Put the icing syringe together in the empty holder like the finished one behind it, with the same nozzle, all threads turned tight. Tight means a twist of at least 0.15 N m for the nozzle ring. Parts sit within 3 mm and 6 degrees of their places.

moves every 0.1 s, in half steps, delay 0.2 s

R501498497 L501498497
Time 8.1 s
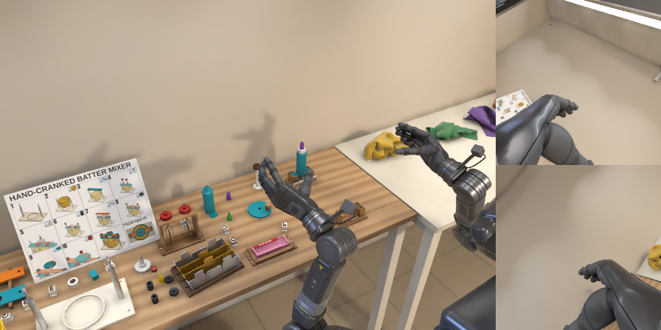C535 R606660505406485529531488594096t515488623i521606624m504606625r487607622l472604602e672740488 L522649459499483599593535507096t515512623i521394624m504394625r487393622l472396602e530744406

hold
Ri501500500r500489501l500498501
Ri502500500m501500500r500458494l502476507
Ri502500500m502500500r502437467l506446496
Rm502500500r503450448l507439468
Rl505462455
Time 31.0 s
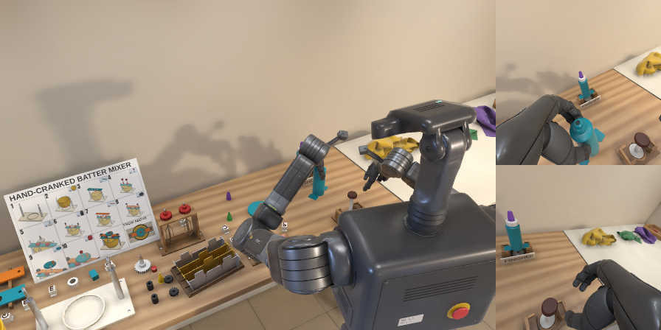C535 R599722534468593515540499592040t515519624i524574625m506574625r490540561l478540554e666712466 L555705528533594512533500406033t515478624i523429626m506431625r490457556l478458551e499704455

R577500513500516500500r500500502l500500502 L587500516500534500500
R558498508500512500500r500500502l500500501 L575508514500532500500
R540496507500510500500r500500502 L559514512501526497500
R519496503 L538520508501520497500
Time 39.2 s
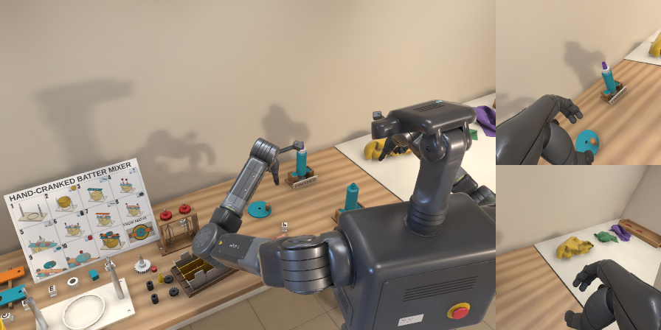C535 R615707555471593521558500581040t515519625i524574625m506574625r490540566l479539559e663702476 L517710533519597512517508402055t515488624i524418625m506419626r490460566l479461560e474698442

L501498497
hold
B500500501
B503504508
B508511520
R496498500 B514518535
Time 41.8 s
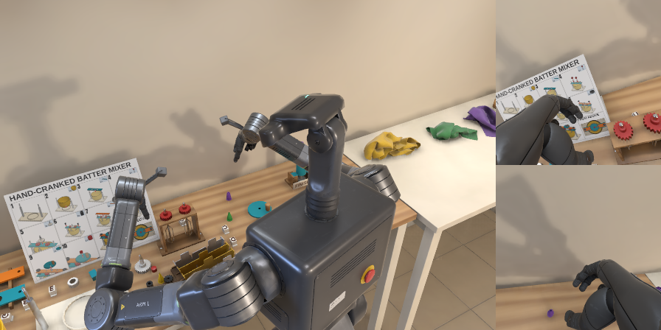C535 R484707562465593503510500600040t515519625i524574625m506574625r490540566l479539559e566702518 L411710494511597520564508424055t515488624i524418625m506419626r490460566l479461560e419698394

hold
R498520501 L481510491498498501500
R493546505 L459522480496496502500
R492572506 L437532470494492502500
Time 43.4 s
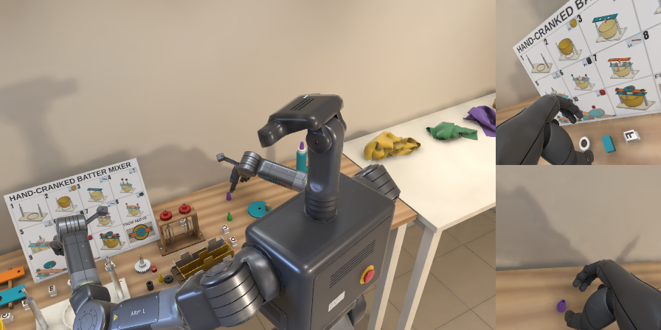C535 R478746567464593504510500599040t515519625i524574625m506574625r490540566l479539559e566714509 L360736471502600504578501437055t515488624i524418625m506419626r490460566l479461560e417697386

L483532490496496502500
L496518495498496501500
hold
hold
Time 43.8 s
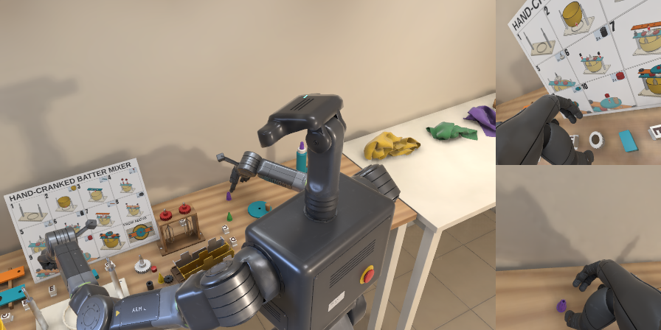C535 R478746567464593504510500599040t515519625i524574625m506574625r490540566l479539559e566714509 L351746467501600500580500440055t515488624i524418625m506419626r490460566l479461560e417697389

hold
R496518500t500503500i500498500m500497500 L503518501t500497500i500503500m500503500
R487538501t500506500i500496500m500495500 L503540501498502501500t500495500i500505500m500505500
R483546501m500495500 L504548500t500495500i500505500m500505500
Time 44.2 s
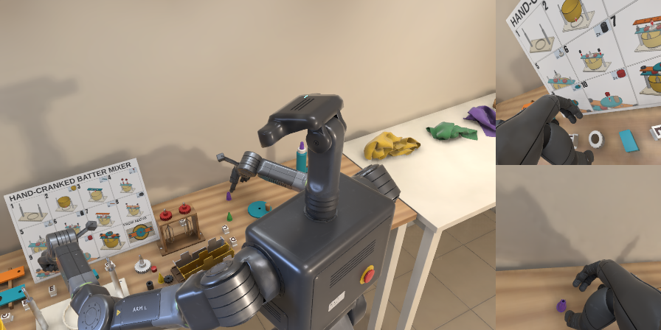C535 R478746567464593504510500599040t515519625i524574625m506574625r490540566l479539559e566714509 L351746467500600500581500441055t515488624i524418625m506419626r490460566l479461560e418697389

R486538502t500504500i500496500m500496500 L504542500t500499500i500501500m500501500
R489532500t500503499i500499500 L504534498t500494499i500503499m500503499r500500499l500500499
R494524500t500509498i499497500m500496499r500501498l500500498 L501524497t500499500i500503500m500503500r500500501l501500500
R496514500t500504500i500497500m500496500r500501500l501500500 L502514499t500496500i500505500m500505500r500500501
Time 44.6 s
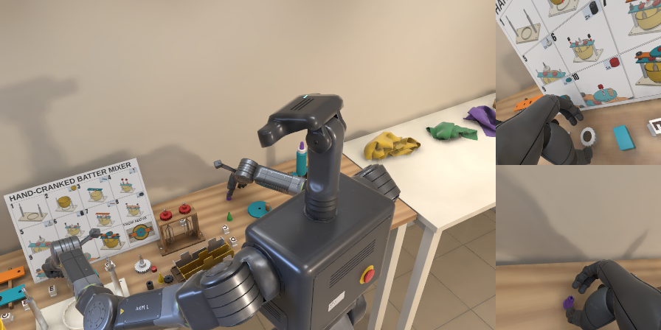C535 R475754567464593504510500599030t515525625i524570625m506569625r490540566l479539559e562716507 L351756468500600499580499441046t515484624i524423626m506423626r490460566l479461560e419700392

R499506498i500496500m500495500r500500501l500500501 L503506501t500497500m500504500r500500501
R500502500t500501501i500496500m500496500 L502502499t500496500i500505500m500505500
Rt500503500i500496500m500495500 Lt500496500i500505500m500505500
R502498499t500504500i500496500m500495500 L504498498t500497500i500505500m500505500
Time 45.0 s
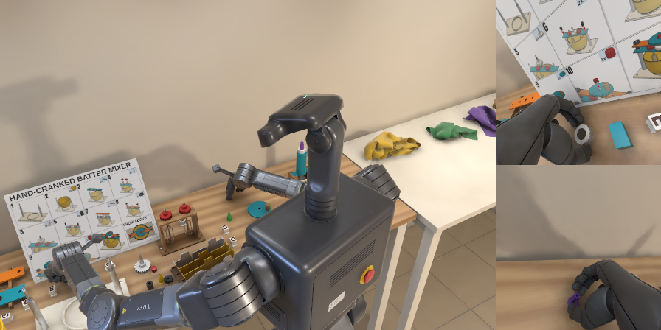C535 R474758567464593504510500599020t515530624i524566625m506564625r490541566l479539559e561716506 L351760467500600499580500441037t515480624i524428625m506428625r490460566l479461560e420701393

R502498499t500504500i500496500m500496500 Lt500496500i500505500m500505500
Rt500499500i500496500m500501500 Lt500499500i500505500m500505500
Ri500496501m500501500 Li500501500m500501500
Ri500496501 Lt501491498i499504499m500503498r500500498l500500499
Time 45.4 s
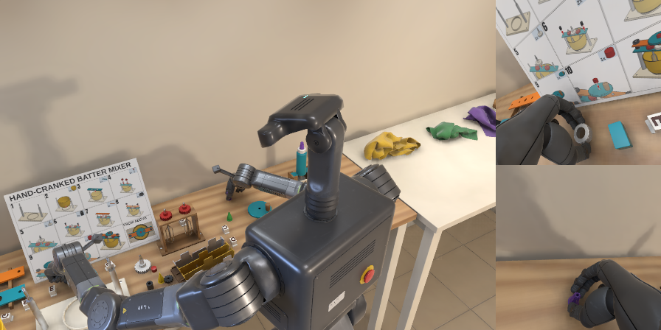C535 R473759567464593504510500599013t515532625i523561625m506560626r490540566l478539560e560717506 L351760468500600500580500441029t515477624i524432626m506434625r490460566l479461560e420701393

Ri500495500 Lt501482496i499507498m500506497r500500497l500500497
Ri500492499 Lt502477494i499510497m500509496r500500497
Rt500507498i499496498m500497498r500500499l501500499 Lt502479494r500500497l501500497
Rt501513497i499496498m500495498r500500497l501500497 Lt502479494i498512496m500510496r500500497
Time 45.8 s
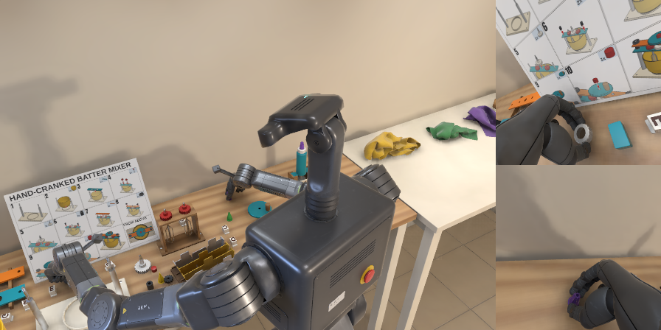C535 R473759567464593504510500599013t515530624i524557626m506561626r490540566l478539560e560716506 L351760468500600499580500441026t515475624i524434626m506435625r490460565l479461558e420701393

Lr500500497l501500498
Ri499494498m500496499r500500497l501500497 Lt501485497i498510498m500508498r500500497l500500498
R502496499t502512496i498492497m499494498r500500497l500500497 Lt501486497i499509498m500507498r500500497l500500498
R502484499t502514496i498491497m499493497r500500497 L506486498l500500498e494492492
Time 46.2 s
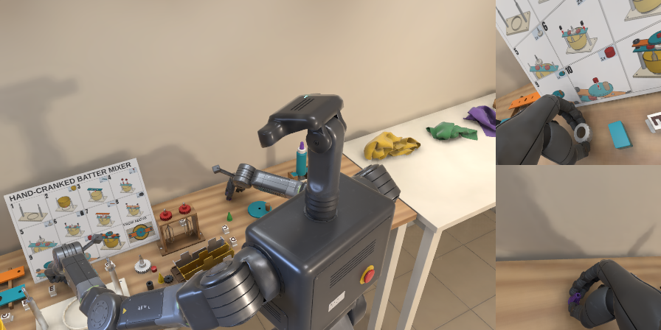C535 R473759567464593504510500599010t515533624i524556626m506559625r490540564l479539557e560716506 L351760467500600499580500441025t515474624i524434625m506436625r490460561l480461555e421701393

R502466499i498492497r500500497l500500498 L511470495t502484496r500499498l500499498
R505444496501500497500r500500497l500501498 L517450495
R508428488501498497500l500501498e509480520 L526438495500498500500
R513410479501496497500r500501498l500501498 L546430500r499499499l500499499
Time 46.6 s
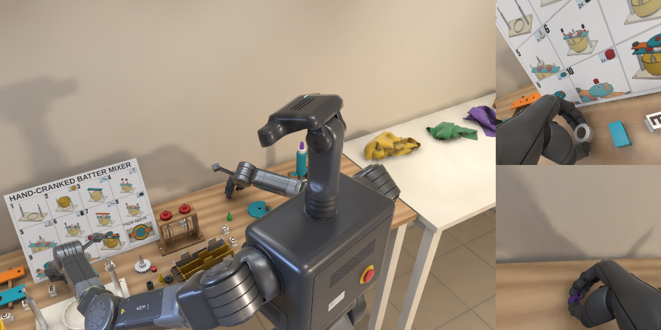C535 R473756567464593504510500599008t515534624i524555626m506559625r490540560l479539554e561716507 L352758467500600499581500441025t515475624i524434626m506436625r491460558l479461553e419700391

R520402470501496497500t502514495i498492497m500493497l500501498 L563430506500496500500t502482495i498510497m499508497
R523398462502494495500t503516494i498491496m500492496r499501498 L578434511t502480494i498511497r499499499l500499499
R524396459502494495500t503519493i497490496m500491496r499501499l500501499 L585438516500496500500t502478493i498512496m500509496r500499499
R526396459502494495500 L588442519
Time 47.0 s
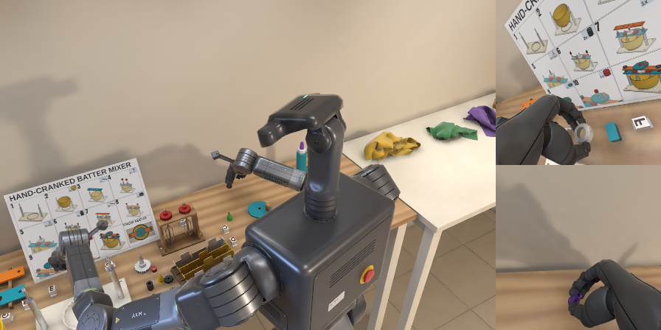C535 R476738563466594504509498600008t515534624i524555626m506559625r491541558l479541552e564712511 L360745467500600499582500442025t515475624i524434626m506436625r490459557l479459551e418699383

R527400456502494495500t503519493m500490495r500502499e503470523 L589444521499496498500r500498499
R527400456502494495500e497464525 L591446520
R525402457500494496500e490464524 L591448520500498500500
R522410460500494496500 L591448520500496500500
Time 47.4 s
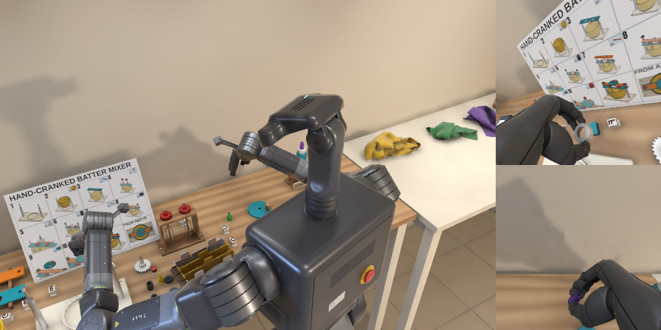C535 R481717554469595505504496600008t515534624i523555626m506559625r490542556l478542551e565707515 L378732471500600500583500444024t515474624i524434625m507436625r490458556l478459551e418700382

R520420465500496496500 L588448519
R515438474501496497500 L577452518499498498500
R510454483t502516494i498490496m499491496 L564458514499498498500e501490532
R506474489t502513496i499492497m499493497 L551468509t502482495i498511497m499508497
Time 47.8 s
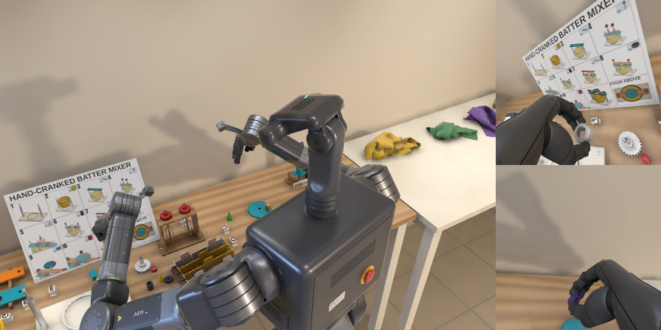C535 R486698546472596505500495600008t515534624i523555626m507559625r490543556l478542551e563700519 L397722475499600500584501446024t515474624i524434625m507436625r490457556l478459551e419700387

R502490495499500498500 L535476507500498500500t502484496i498509498m499507498
L520486502t502485497m500506498
Ri498493497
Lt502485496
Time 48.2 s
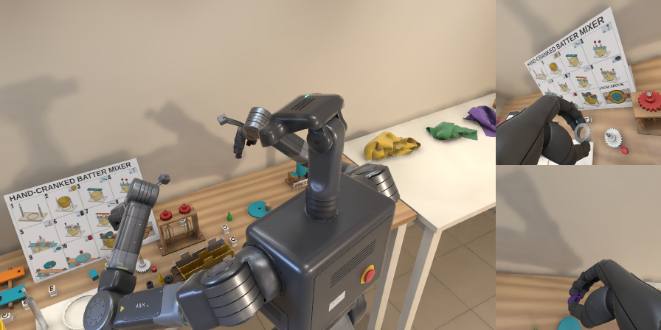C535 R487693544473596505499495600008t515534624i524555626m506559625r490543556l478542551e561698520 L408715477500600500585500448025t515474624i524434626m506436625r490457556l478459551e419699393

hold
hold
hold
B499498499
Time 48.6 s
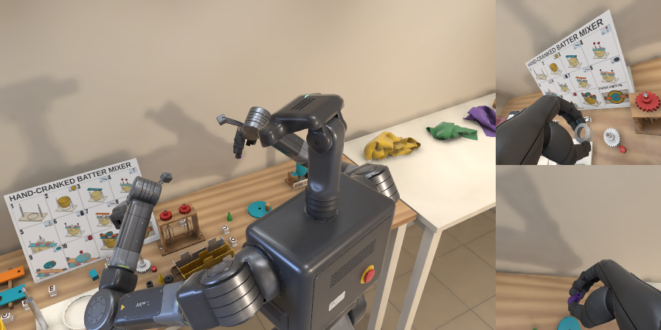C535 R487693544473596505499495600008t515533624i524555625m506559625r490543556l478542551e561698520 L409714477500600500585500448025t516475624i524433626m506436625r490457556l478459551e419699393

B495492496
B490483491
R511496500 B484473485
B479464480
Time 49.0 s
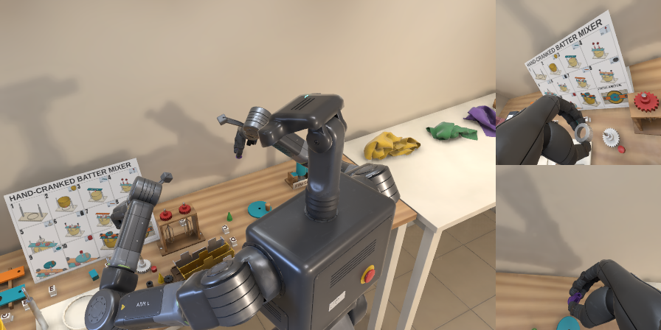C535 R488693544474596505500495600008t515534624i524555625m506559625r490543556l478542551e563698520 L410715478500600500585500448025t516475624i524433626m506436625r490457556l478459551e421699394

B474456477
B470451474
L502498499 B468448472
B466445470
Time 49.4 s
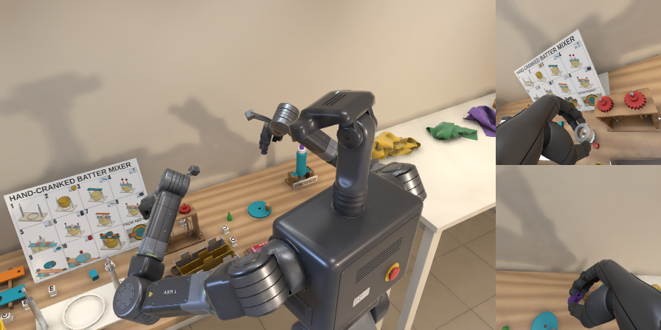C535 R514692550474596507505495600008t515534624i524555625m506559625r490543556l478542551e587698521 L432714488500600500582500443025t516475624i524433626m506436625r490457556l478459551e437699404

Lt500485496 B466445470
B466445470
B469449472
B471452474
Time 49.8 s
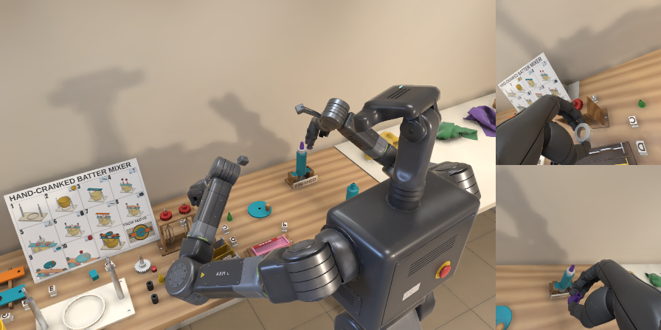C535 R554692555474596509514495599008t515534624i524555625m506559625r490543556l478542551e624698520 L467715501500600500577500436025t516475624i524433626m506436625r490457556l478459551e465699416

B475458477
B479465481
B484474486
B490483491
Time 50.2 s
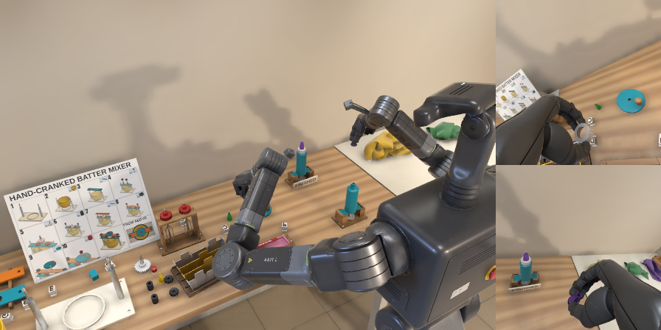C535 R591693557475596511522495597008t515534624i524555625m506559625r490543556l478542551e657698516 L500714510499600500571500430025t515475624i524434626m506436625r490457556l478459551e490699425

B496493496
Rm500492496
hold
hold
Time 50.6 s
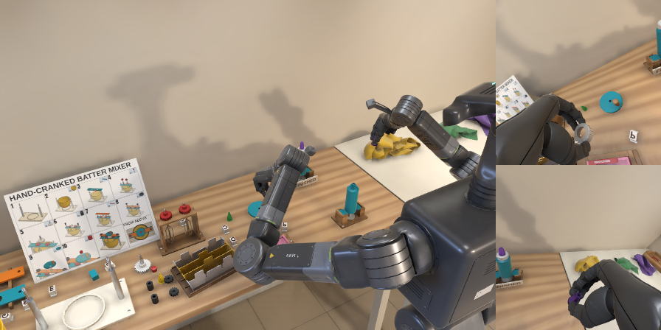C535 R605692556475596512525495597008t515534624i524555625m506559625r490543556l478542551e669697514 L513714512499600500569500428025t515475624i524434626m506436625r490457556l478459551e500699428

hold
hold
hold
hold
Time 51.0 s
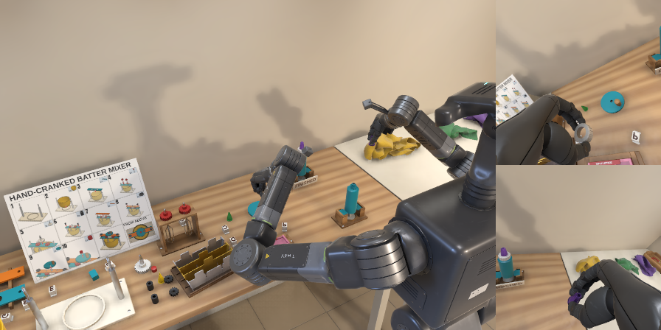C535 R603693556475596512525495597009t515533624i524555625m507559625r490543556l478542551e669698514 L511715512500600500569500428025t515475624i524434626m506436625r490457556l478459551e499699428

hold
hold
hold
R490508482500498500500
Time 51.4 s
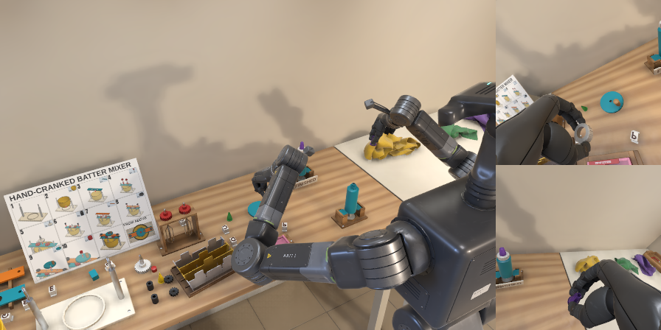C535 R604693556475596512525495597009t515533624i524555625m507558625r490543556l478542551e669698514 L512715512500600500569500428025t515475624i524434626m506436625r490457556l478459551e500699428

R477518466502494499500
R463528453501492497500e487512495
R454532443500492496500t502514496i498494498m499492496e487502499
R449534435501490497500e484498503
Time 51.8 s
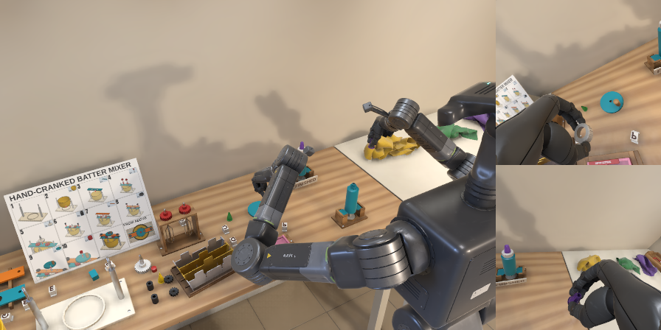C535 R602695553475596512523494597009t515533624i524555625m507558625r490543556l478542551e668699513 L512714512500600500569500428025t515475624i524434626m506436625r490457556l478459551e500699428

R449536435501488497500e480502500
R455540445501490497500e478510494
R464540456499492498500e483516490
R479536472499492498500
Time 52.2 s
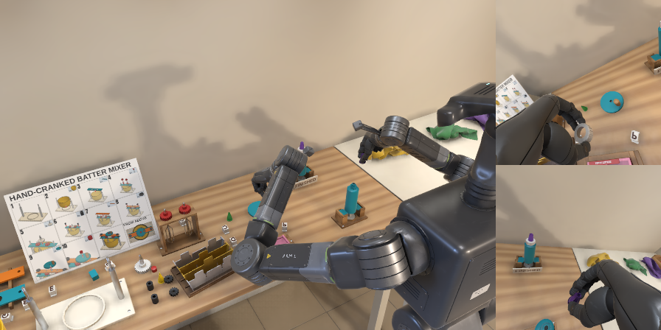C535 R591702541477597511516493598009t516533624i523556626m506558624r490543556l478542551e665700513 L511715512500600500569500428025t515475624i524434626m506436625r490457556l478459551e500699428

R491530484
R500516494
hold
hold
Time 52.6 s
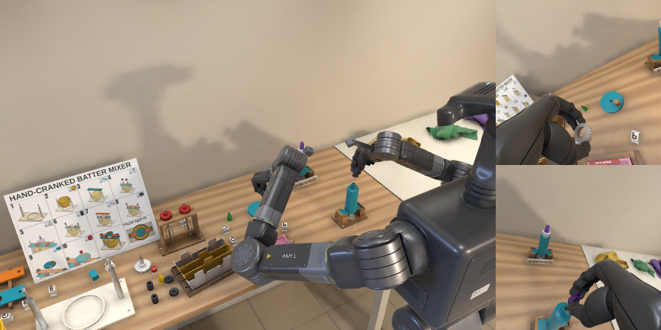C535 R586710534478597510511492599009t516533624i523556626m506558624r490543556l478542551e663703511 L511715512500600500569500428025t515475624i524434626m506436625r490457556l478459551e500699428

R502498499
hold
R502508499500498504500
R503524497502498514500
R505530496503500516500
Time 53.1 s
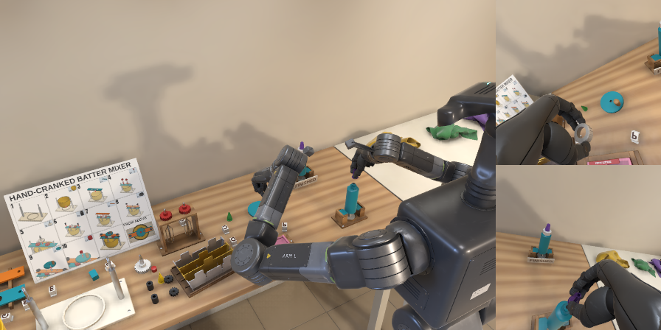C535 R586711534478597510511493599009t516533624i523556626m506558624r490543556l478542551e663703511 L511715512500600500569500428025t515475624i524434626m506436625r490457556l478459551e500699428

R503524497
R502518499
R500516500
R500512500
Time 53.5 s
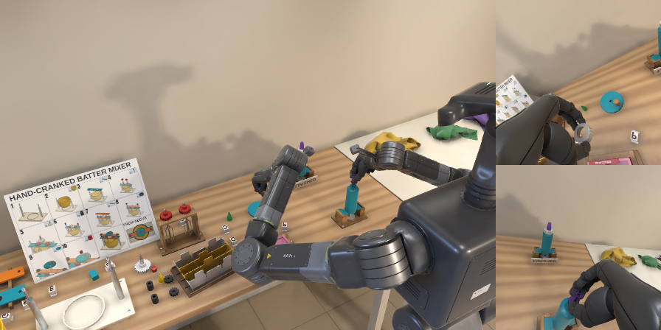C535 R586717534470595510511493599009t516533624i523556626m506558624r490543556l478542551e668708507 L512714512500600500569500428025t515475624i524434626m506436625r490457556l478459551e500699428

R501506497t500513496
R501502497
hold
hold
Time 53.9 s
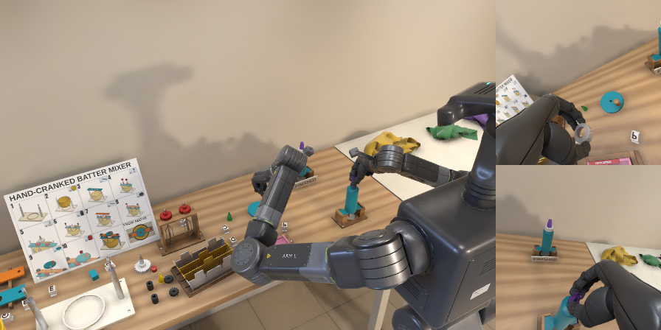C535 R586719534470595510511493599009t516533624i523556626m506558624r490543556l478542551e669709506 L511715512500600500569500428025t515475624i524434626m506436625r490457556l478459551e500699428

Rt500507498i500497499m500496498
Rt501500500i500500501m500499500
Rt500499500i500501500m500501500
Rt500498500i499501500m500502500
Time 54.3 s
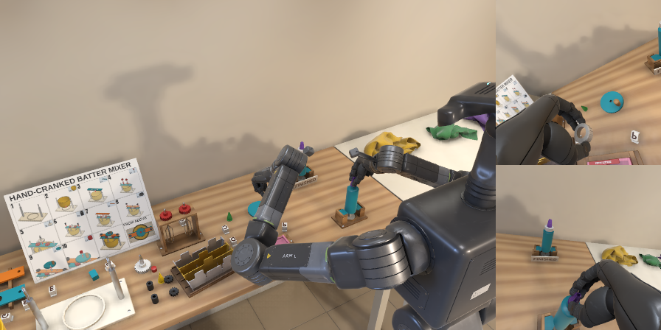C535 R585720534470595510511493599009t516533624i524556626m506559624r490543556l478542551e669709506 L511715512500600500569500428025t515475624i524434626m506436625r490457556l478459551e500699428

Rt500498500i500503500m500503500
Rt500498500i500503500m500503500
Rt499492500i500512499m500508500r500498503l500499503
Rt499494500r500497504
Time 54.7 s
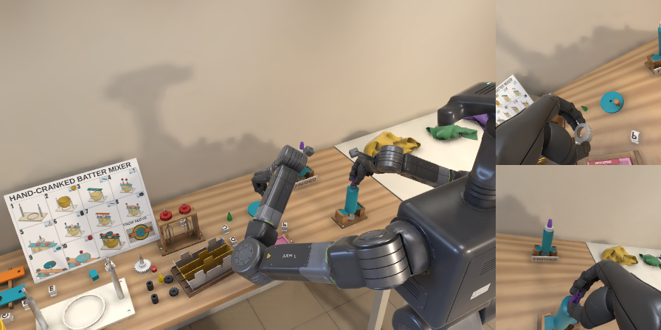C535 R585719534470595510511493599015t516531624i523559626m506561625r490543556l478542551e669709506 L511715512500600500569500428025t515475624i524434626m506436625r490457556l478459551e500699428

Rr500498506l501498506
Ri500502500l500499503
Rm500501501l500500503
Rr500500502l500500502
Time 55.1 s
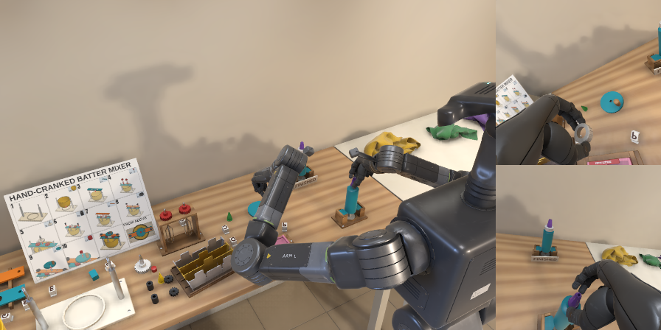C535 R585719534470595510511493599030t515525624i523569625m506569625r490540561l478540556e669709506 L511715512500600500569500428025t515475624i524434626m506436625r490457556l478459551e500699428

Rr500500502
Rr500500502
Rr500500502l501500501
R504498498
R506488498
R509474496l500499501
R517454495 L514496503
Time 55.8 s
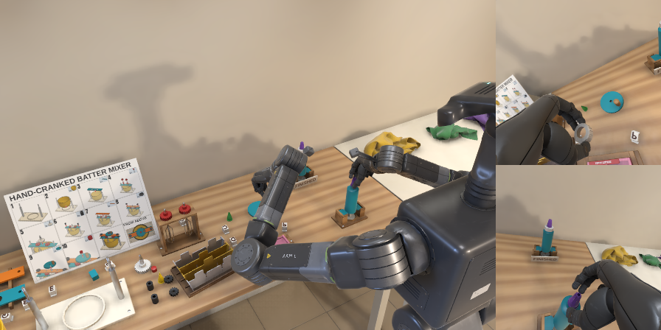C535 R586719534470595510511493599030t515524624i523569625m506569626r490540566l479540559e669709506 L511715512500600500569500428025t515475624i524434626m506436625r490457556l478459551e500699428

R526436495500502500500e504474520 L538494508500502500500
R545432505500504500500 L565492516500504500500
R572438522500510500500 L586488525500506500500
R591452536498512501500 L601484529500506500500
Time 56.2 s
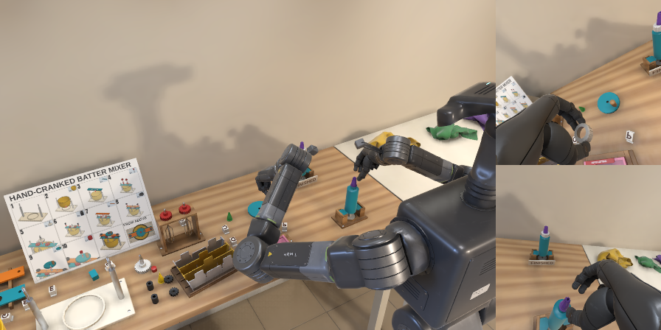C535 R590709533470595511512492599030t515524624i523569625m506569626r490540566l479539560e669706509 L516714514500600500568500427025t515475624i524434626m506436625r490457556l478459551e501699430

R599464545500514500500 L608482530500506500500
R600472547500512500500e584474493 L611480532500508500500
R598474548500512500500 L611480532500508500500e558482567
R598476548500514500500 L608480530500508500500e549462564
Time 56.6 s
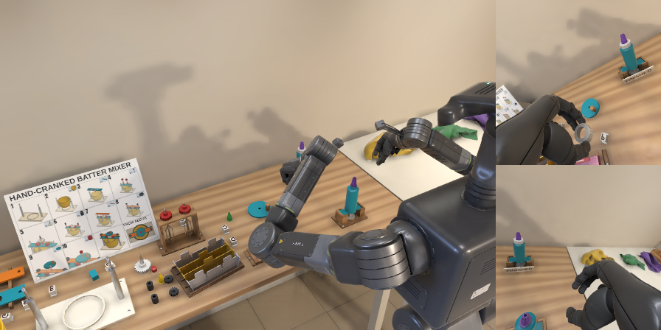C535 R608700542471595513521493598030t515524624i523569625m506569626r490540566l479539560e680701510 L537711520500600500565500424025t515475624i524434626m506436625r490457556l478459551e510699442

R598478548500514500500 L607480529500506500500e539442562
R590478545500512500500 L607482529502506499500t502483496i499511497m499507498e538430560
R579478538502510499500 L607486529502508499500t502481494m499508497e546428557
R563480532502510499500 L600492527t502479494i498513496m499509497e549434549
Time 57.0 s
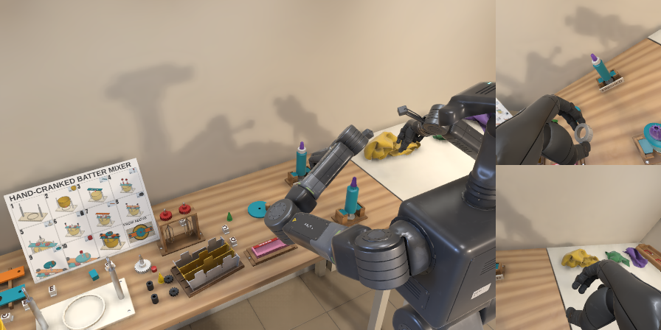C535 R629696552472595515530494595030t515524624i523569625m506569626r490540566l479539560e698695506 L561708527499600500561500421025t515475624i524434626m506436625r490457556l478459551e521692456

R546484522 L588500524499506498500e549444540
R529488512500504500500 L568510517e540456529
L541520511502504499500e524472516
L519520505e512484508
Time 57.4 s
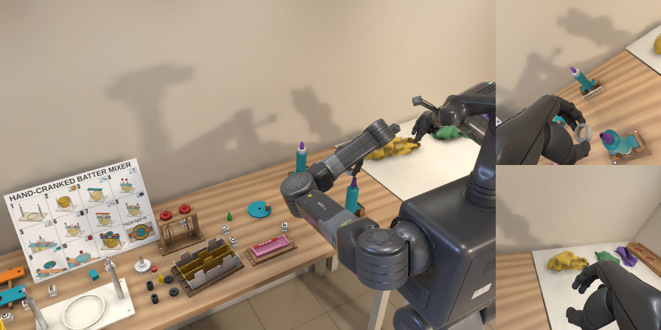C535 R642692559473595517535493594030t515524624i523569625m506569626r490540566l479539560e708691503 L581707533500600499557500418024t515474624i524434626m505436625r490457556l478459551e531678467

hold
hold
hold
hold
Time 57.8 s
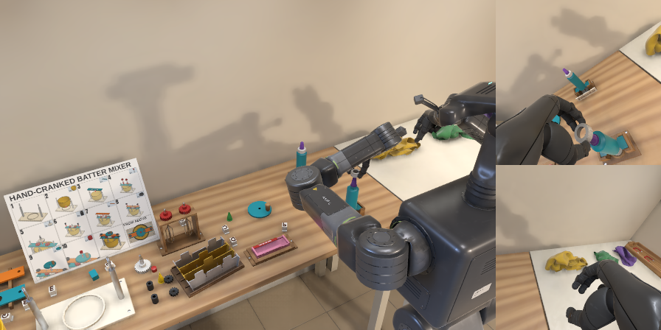C535 R643692559473595517535493593030t515524624i523569625m506569626r490540566l479539560e709690502 L585711534500600500556500417024t515474624i524434626m505436625r490457556l478459551e534674469

hold
hold
L496498495
hold
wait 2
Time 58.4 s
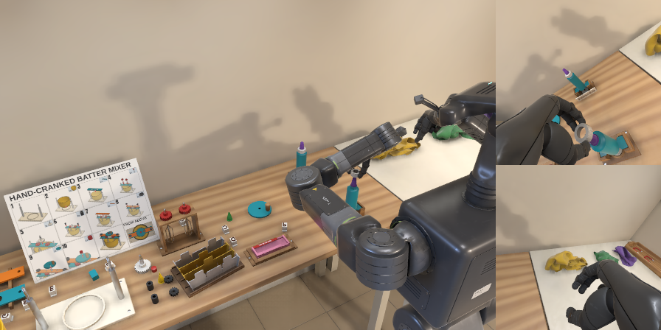C535 R643692559473595517535493593030t515524624i523569625m506569626r490540566l479539560e709690502 L585711534500600500556500417024t515474624i524434626m505436625r490457556l478459551e534674469

R498498496 L498506494
L497516493
L496526495
L497530497
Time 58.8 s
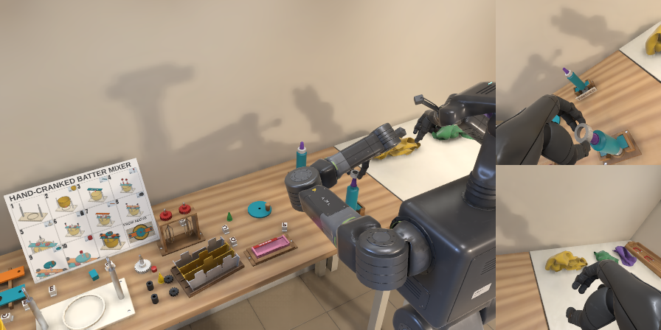C535 R643692559473595517535493593030t515524624i523569625m506569626r490540566l479539560e709690502 L585712534500600500556500417024t515474624i524434626m505436625r490457556l478459551e534674468

L497530497
L498528496
L498522496
L498516496
